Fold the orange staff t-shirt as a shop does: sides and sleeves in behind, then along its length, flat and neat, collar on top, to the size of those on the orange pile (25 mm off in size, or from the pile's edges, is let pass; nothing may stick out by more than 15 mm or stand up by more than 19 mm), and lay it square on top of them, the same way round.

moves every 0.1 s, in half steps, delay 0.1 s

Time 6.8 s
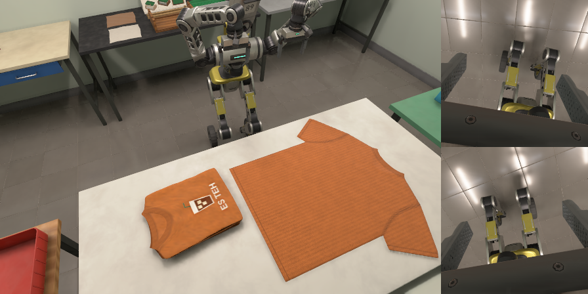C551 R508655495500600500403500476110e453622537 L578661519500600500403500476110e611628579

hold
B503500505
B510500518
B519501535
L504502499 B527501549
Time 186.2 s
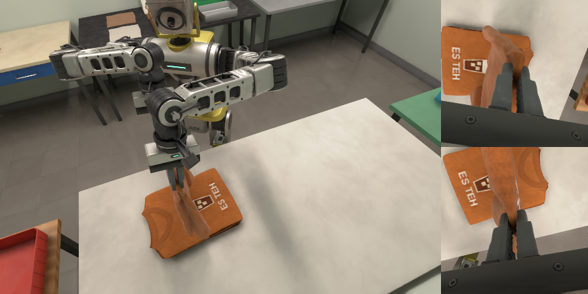C551 R445631363496595470408484463007e381595404 L463631319493597475408484463007e522589376

R455498475496494508500 L466500480496494508500
R455498475496496508500 L466500480496494506500
R456500477496496508500 L463498479496494506500
R457500479496496508500 L461498480496496508500
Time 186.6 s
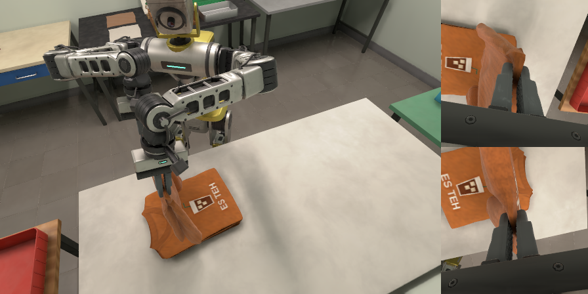C551 R437631358493594468411479460007e377595405 L456631315490596473411479460007e517590375

R459500478496496508500 L462500481496498508500
R459498478496498508500 L464500481494498508500
R461498480496500508500 L461500480494498508500
R462500481497500510500 L461500480496500508500
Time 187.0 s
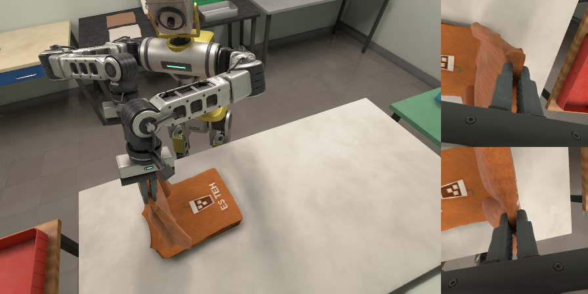C551 R427631353488593465413474458007e372596406 L448631311486594470413473458007e510592374

R462502481497500510500 L462502481496500508500
R462500481496500508500 L464502481496500508500
R464502483496500508500 L464502481496500508500
R464504483496500508500 L464502483494500508500
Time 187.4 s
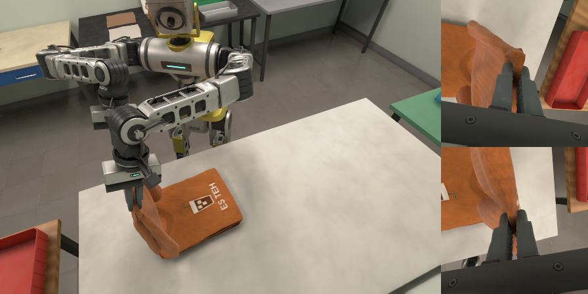C551 R418631349482591463415467459007e369596408 L439631306480592467415467459007e500595373

R467504484496500508500 L467504484494500508500
R468502486496500508500 L467504484496500508500
R469504485496500508500 L469502483496500508500
R469504485496500508500 L469504485496500508500
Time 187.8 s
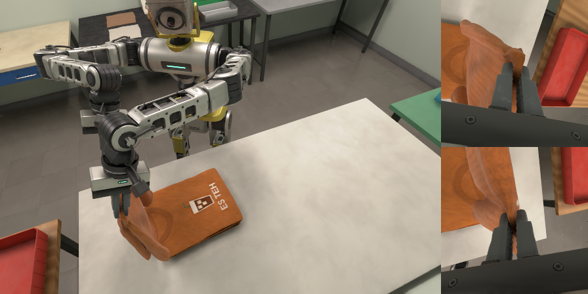C551 R412632346478589461417462460007e367596409 L432632303475590465417462460007e495597373

R470504487496500508500 L472504486496498508500
R473502488496500508500 L473504488496500508500
R475504490496500508500 L475502488496500506500
R477504489498500505500 L476502487496500506500
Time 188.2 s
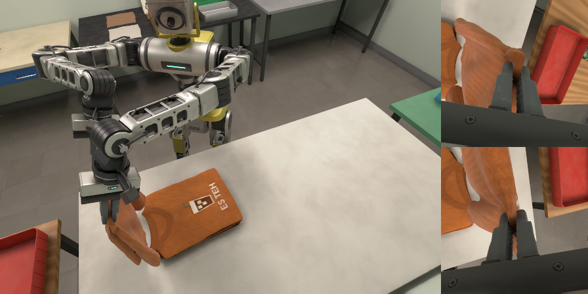C551 R405633343473587459419456461007e365597410 L426633300470588463419456461007e488600374

R477502489498500505500 L477502489496500506500
R478502491498500505500 L478504491498500505500
R480502492498500505500 L480502490498500505500
R483502493498500505500 L483502493498500505500e436514529
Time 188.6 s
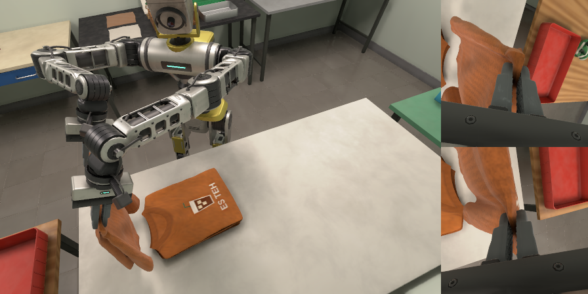C551 R400634340469585457421452462007e363598411 L420634297466586461421452462007e478603377

Le452510521
R497500499499500503500 L497500499
hold
hold
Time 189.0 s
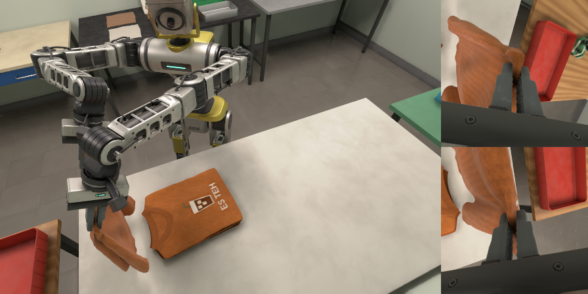C551 R398634339467584456422450463007e363598411 L418634297465585460422450463007e472605380

hold
hold
L500498500
hold
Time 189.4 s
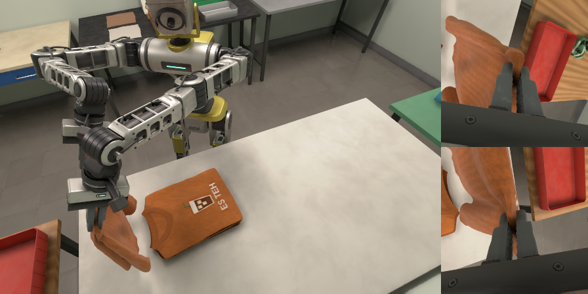C551 R398634339467584456422450463007e363598411 L418634297465585460422450463007e472605380

hold
hold
hold
hold
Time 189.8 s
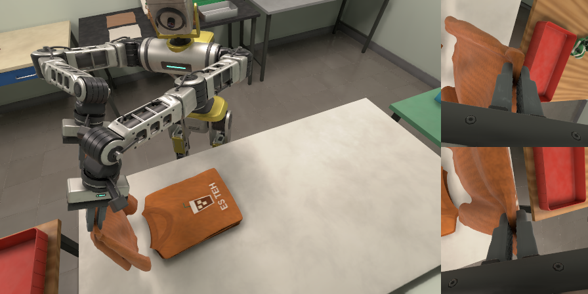C551 R398634339467584456422450463007e363598411 L418634297465585460422450463007e472605380

hold
hold
L500500500
hold
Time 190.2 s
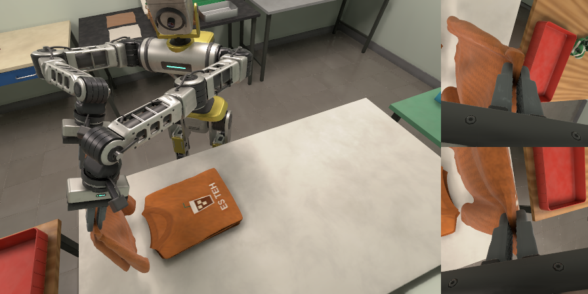C551 R398634339467584456422450463007e363598411 L418634297465585460422450463007e472605380

hold
hold
hold
hold
R501506502 L500506500e521494486
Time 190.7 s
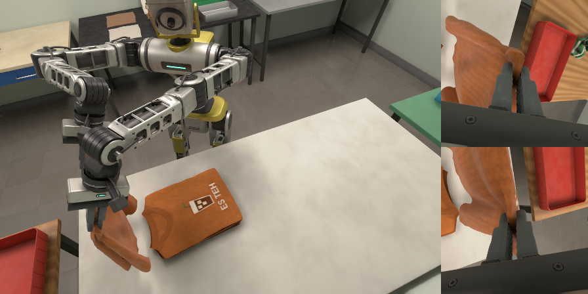C551 R398634339467584456422450463007e363598411 L418634297465585460422450463007e472605380

R501514502 L500514500e540492476
R501518502 L504520501502498499500e542498479
R501518502 L503518501e531502485
R501520504501500497500 L503518501
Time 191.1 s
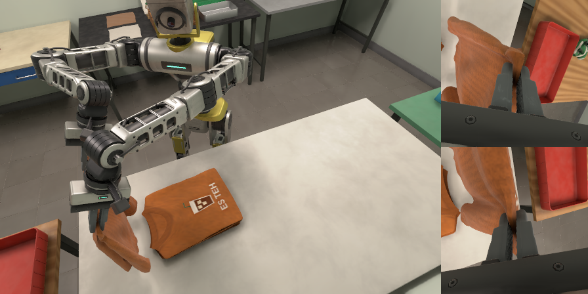C551 R398637339467584456422450463007e362599411 L418637297465585460422451462007e478604376

R504520505 L503520503
R506518504 L506520504
R506520504 L508520504
R508520504 L508518504
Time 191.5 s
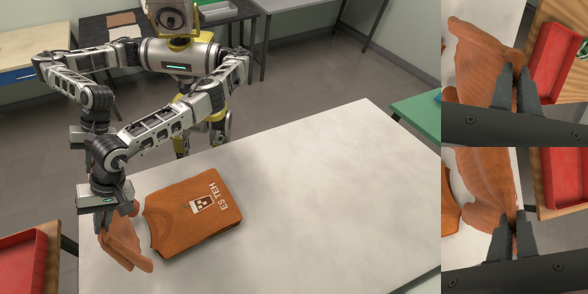C551 R399641340468584456421451463007e361601411 L419642298466585460422451462007e484605374

R508518506 L508518504501500497500
R511516507 L510516505
R511514507502498499500 L511516507
R515514507501500497500 L515514507
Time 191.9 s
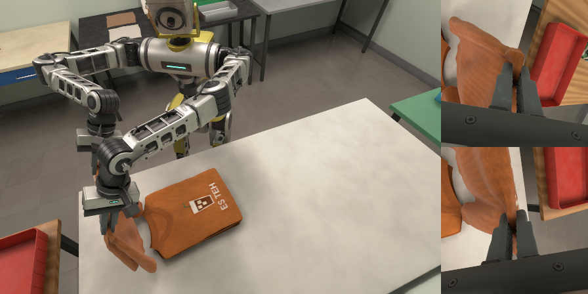C551 R401645341469584456421451462007e361603410 L421646299467586461421452462007e489605372

R520514510 L520512510
R523512511 L525510512
R526510514 L526510514502500499500
R528510514 L528512514
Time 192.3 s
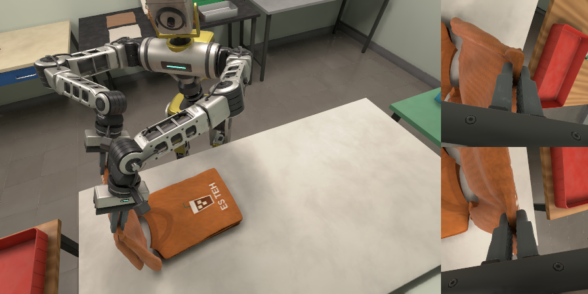C551 R406649344469585457421452462007e363604409 L427649301467586461421452462007e499604370

R530512513502500499500 L528512514
R530512513 L530512513499500498500
R529512516 L528512514
R526510514499500498500 L528510514502500499500
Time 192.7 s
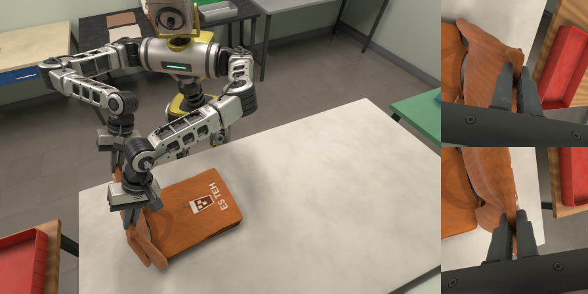C551 R412651346470585457420453462007e366604407 L432651304468586461420453462007e506604370

R528510514 L528508514
R531510515 L530510513
R531510515502498499500 L531510515e535494503
R528510514 L531510515502500499500e531492504
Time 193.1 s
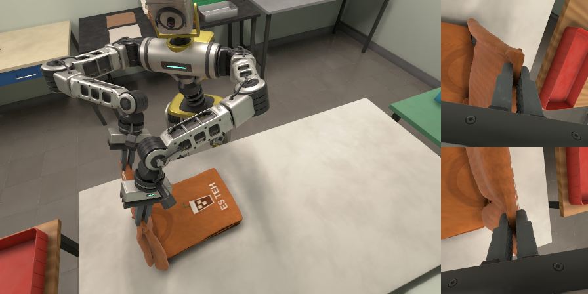C551 R419654350471586457420454461007e370605405 L439654307468587462420453462007e516603370

R528508514 L528510514
R529510516 L528510514502502499500
R529510516500500500500 L530510513
R528510514 L528510514
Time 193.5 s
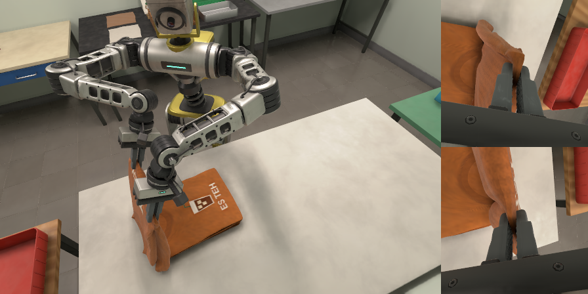C551 R425656353471586458420454461007e374606403 L446656310468587463420454462007e523603371

R527512512 L526512514
R525514512 L525512512
R524514513 L525514510
R523514511 L523514511
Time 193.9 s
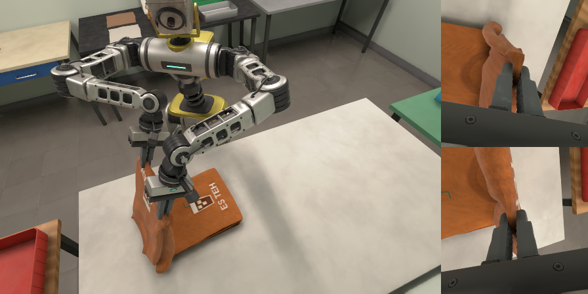C551 R430658355471586458420454461007e377606401 L450658313468587463420454462007e528603372

R523514511 L523516511
R520514510 L523516511
R520514510 L520516510
R520516510 L518514511501500502500
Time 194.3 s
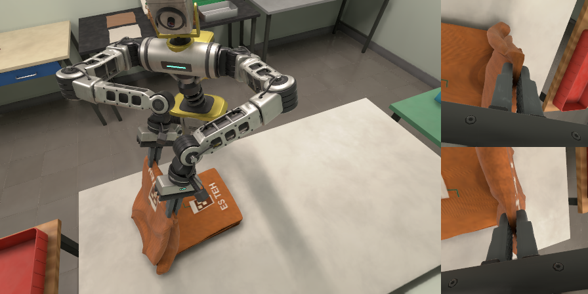C551 R435662358471586458420454461007e381608399 L456662315468587463420454462007e534605374

R520516510 L518516509
R518516509499500503500 L518516509e517500507
R516516509 L518516509
R515514507 L515514507498500501500
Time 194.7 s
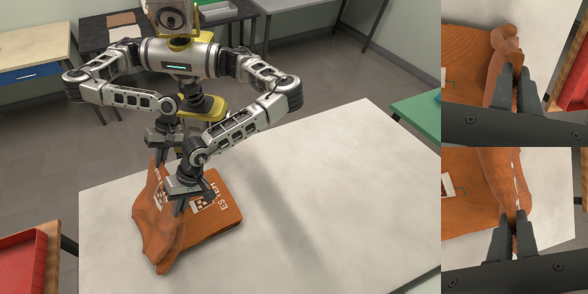C551 R439665360471585457420453462007e385609398 L459665317467587463420454462007e537606375

R515514507 L515514507
R515514507499500503500 L515514507499500503500
R513514506 L513514506
R513512506 L512512504
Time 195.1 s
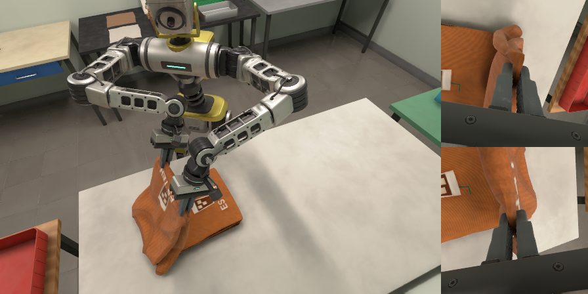C551 R443669361469585457421452462007e389611397 L463669319466586462421452462007e542607376

R511512507 L510512505
R508512506 L510512505
R508510504 L510510505501500502500
R507504502499500503500 L507506502
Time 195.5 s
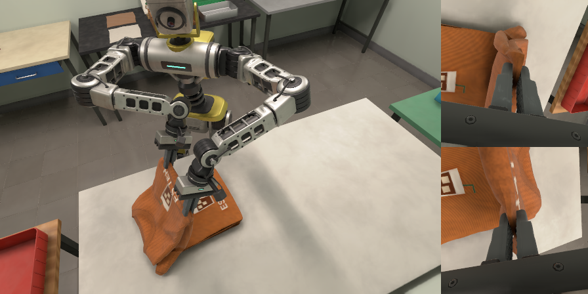C551 R445671362470585457421452462007e391613396 L465671320466586463421452462007e544608377

hold
R500500500500500500500
hold
hold
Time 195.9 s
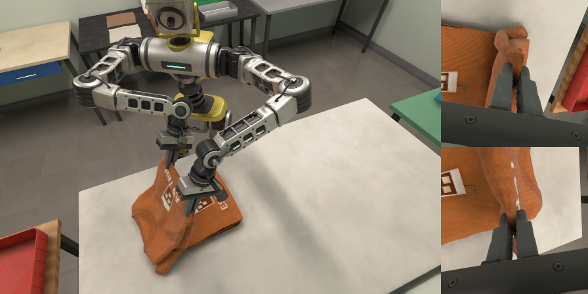C551 R445672362469585457421452462007e392613396 L465672320465586463421452462007e545609377

hold
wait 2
R503504503499500503500 L503504503498500501500
R508508506 L508508506499500503500
R513512506499500503500 L513514506499498503500
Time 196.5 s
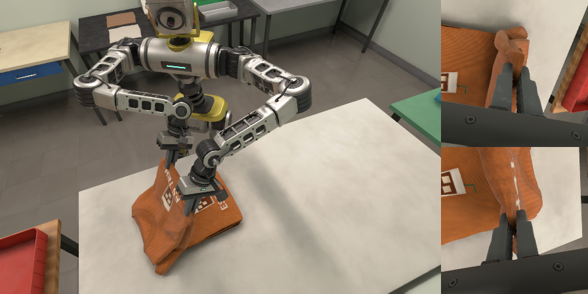C551 R445672363468584456421451462007e392613396 L466672320465586462421451463007e545609378

R515514507499500503500 L515516507497500503500
R518516509498500505500 L517516507498500505500
R518518509498500505500 L520518508498500505500
R520520508498500505500 L520520510498500505500
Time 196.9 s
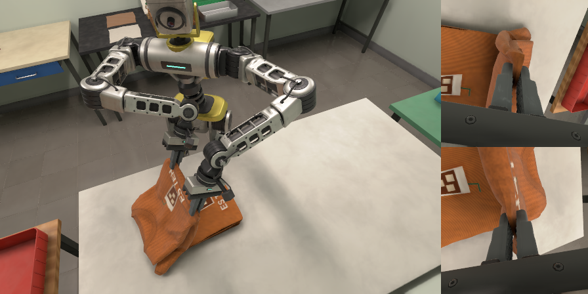C551 R449675364466583455423448463007e397614396 L469675322463584461423448463007e549611380

R520520510498500505500 L518520511499500504500
R518518511 L518518509499500504500
R518518509499500504500 L518518509498500505500
R518516509498500505500 L518518509e517502513
